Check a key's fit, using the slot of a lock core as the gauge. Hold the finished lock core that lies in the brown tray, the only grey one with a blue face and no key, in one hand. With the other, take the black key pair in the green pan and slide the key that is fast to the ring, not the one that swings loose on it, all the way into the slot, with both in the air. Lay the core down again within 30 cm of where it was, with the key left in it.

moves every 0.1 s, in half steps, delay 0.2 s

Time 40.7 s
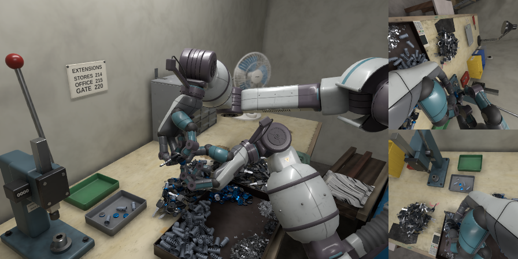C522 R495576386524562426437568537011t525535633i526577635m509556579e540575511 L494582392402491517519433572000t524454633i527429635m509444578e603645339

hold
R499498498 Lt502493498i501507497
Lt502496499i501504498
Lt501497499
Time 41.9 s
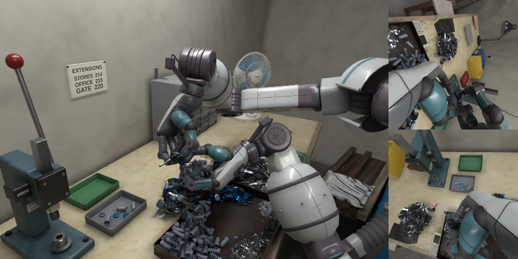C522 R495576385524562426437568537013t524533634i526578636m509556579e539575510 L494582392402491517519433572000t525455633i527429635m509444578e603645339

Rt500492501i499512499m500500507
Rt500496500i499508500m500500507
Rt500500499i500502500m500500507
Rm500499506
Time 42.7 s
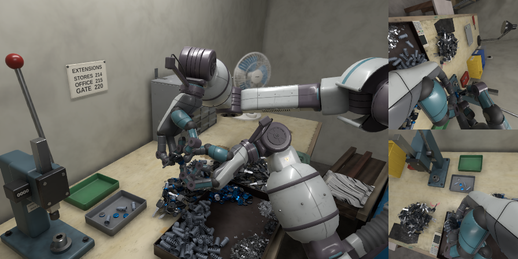C522 R494574386524562425437568537024t524527633i525589635m509554592e539574510 L494582392402491517519433572000t525455633i527429635m509444578e603645339

R482438518
R479436520
R482442518
R485454514
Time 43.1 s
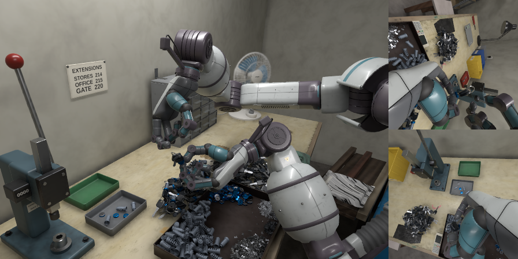C522 R491562389524562425437568537024t524527634i525589635m509554593e538567509 L494582392402491517519433572000t525455633i527429635m509444578e603645339

R489466510
R494482505
hold
hold
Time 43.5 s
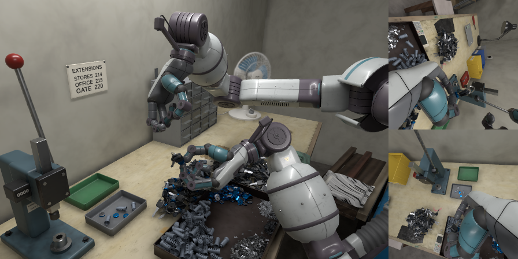C522 R488554392524562426437569537024t524527634i525589635m509554593e537563508 L494582392402491517519433572000t525455633i527429635m509444578e603645339

R500500500
L500502500497500499500
L504508503489506492500e506504504
L505514504482514482500e509508509
L506518504477518478500e502500499
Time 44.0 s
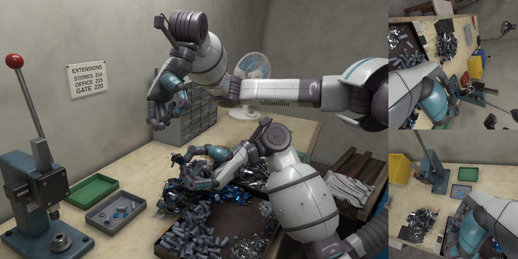C522 R488554392524562426437569537024t524527634i525589635m509554593e537563508 L494583392402494519518435574000t525455633i527429635m509444578e603645339

L505520504477518476500e491488482
L505520504477516476500i501504498e483482475
L505518506477516476500e481480476
L505518506477516476500t501495498i501505497e477476473
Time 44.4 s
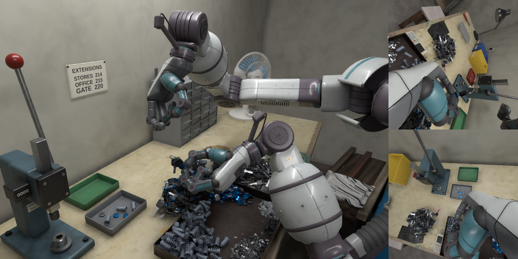C522 R488554392524562425437568537024t524527634i525589635m509554593e537563509 L496588394406515530518445582000t525455633i527429635m509444578e602643337

L504518507477518476500t501494498i501506497e472466463
L505516504477518476500t501493497e470464464
L505514502477518476500i501507496e475468472
L509514504477518476500t501492496i501508495e477472482
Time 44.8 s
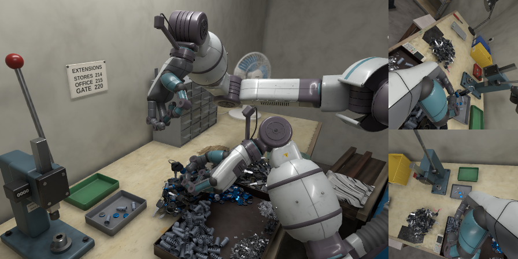C522 R488554392524562425437568537024t524527634i525589635m509554593e537563508 L497593395415537537520457588000t525454633i527429635m509444578e597637330

L513514504477516476500e477474485
L522520504477516476500t501491496e483478484
L530522507478516480500e485474476
L525508519485516488500e465432437
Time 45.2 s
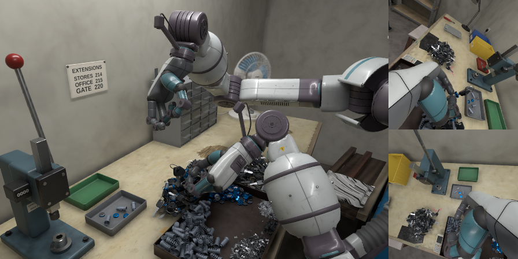C522 R488554392524562426437569537024t524527634i525589635m509554593e537563508 L501598396427557538524469592000t525454633i527429635m509444578e592632327

L516498519492512493500e445380400
L512506496494504492500e445348384
L512514480495500489500e469380413
L511508483497502490500e489440456
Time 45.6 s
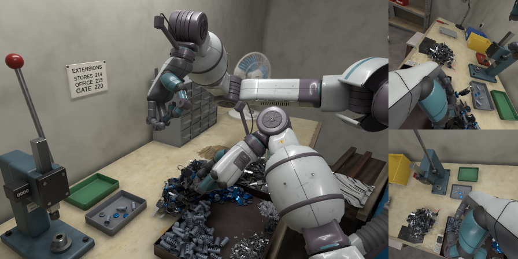C522 R488554392524562425437569537024t524527634i525589635m509554593e537563509 L505600398434565538529476593000t525454633i527429635m509444578e583610309

L511504495498504492500e497480486
L509502500496504493500t501493497i501508497
L509504500495504494500t501496498i501505498
L511504499495504494500i501504498
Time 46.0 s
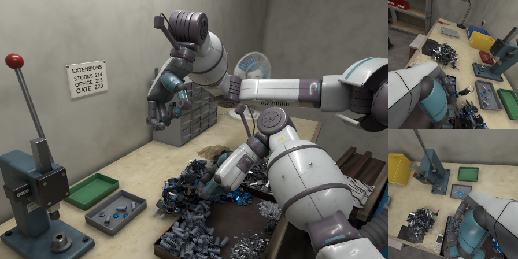C522 R488554391524562426437568537024t524527634i525589635m509554593e537563508 L508602396438569537529477593000t525454633i527429635m509444578e582602303

L513504498495504494500
L525508501490508489500e489456483
L541516501482514482500e476410467
L551518499477516478500i500505498e474392466
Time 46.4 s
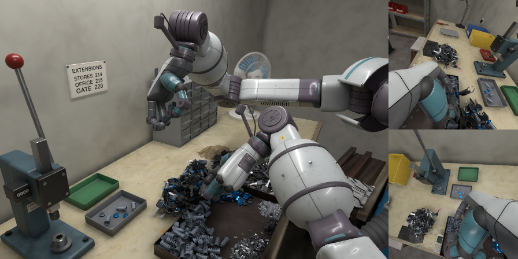C522 R488554392524562426437569537024t524527634i525589635m509554593e537563508 L511604396443574535532480593000t525454633i527429635m509444578e581598302

L555520499477516476500t501494497i501506497e476396479
L555520499476518474500e478402489
L554522500476518474500t501492496i502507496e479412497
L549526500476518474500i502508496e479426508
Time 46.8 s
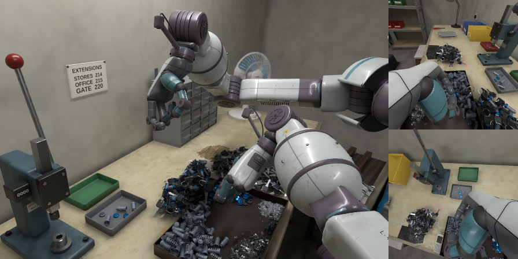C522 R488554392524562426437568537024t524527634i525589635m509554593e537563508 L524608395459587527540490591000t525454633i527429635m509444578e576577296

L541530501477516473500t501491496e480442514
L532544502483512480500e485448510
L525560501e490458507
L515560499498502496500e493464508
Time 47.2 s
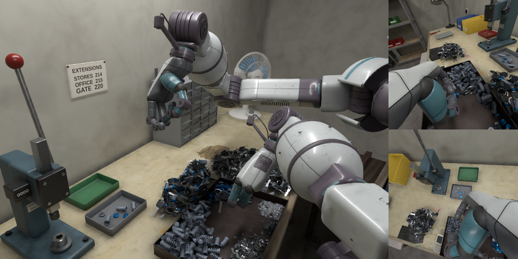C522 R488554392524562426437569537024t524527634i525589635m509554593e537563508 L533616395477596516549497587000t526454634i528429635m509444578e572563298

L506550499e496482505
L502536499e499502503
L502528499t501492496
L500524500t501495497i500505497
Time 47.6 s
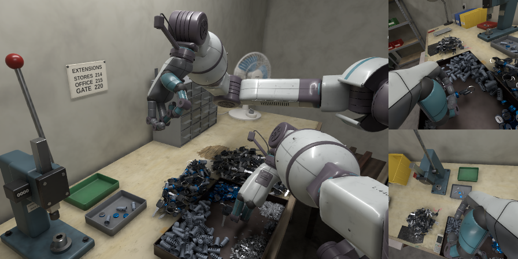C522 R488554392524562426437568537024t524527634i525589635m509554593e537563508 L535627395478596515550497587000t525454634i528429635m509444578e571559299

L500524500t501496498i500504498
L500526500i500504498
L500526500
L498516501
